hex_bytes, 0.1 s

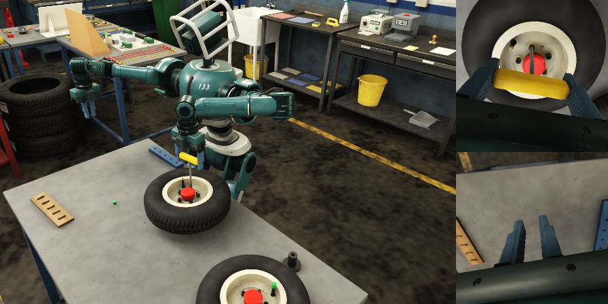R -577 679 1394, 0 100 -1, 65 0 76, 20. L -127 699 1063, 1 100 0, 81 0 -58, 84. Base. Camera 922, 0 53 85, 100 -1 0

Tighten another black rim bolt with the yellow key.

800800800800800800D268017FC7FB7F87F8AA051B800800800
